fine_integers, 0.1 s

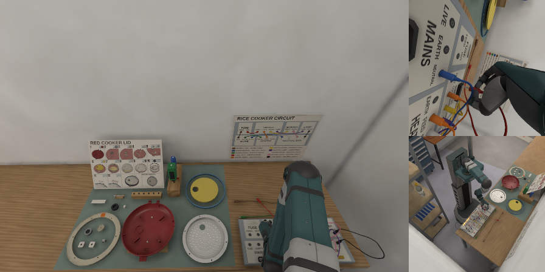R 434 -109 89, 50 -69 -52, 81 59 0, 1, tips 18 35 107, 19 55 109, 7 45 63. Base. Camera 24 182 998, 74 8 -66, 10 -99 0
43421,-10854,8862,9808,19365,-5503,63,1798,3480,10683,1852,5543,10867,672,4543,6259,0,0,0

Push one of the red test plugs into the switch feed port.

43466,-10717,7684,10212,19748,-5407,0,2082,5648,9277,2365,3554,9309,674,4546,6251,1,0,-2
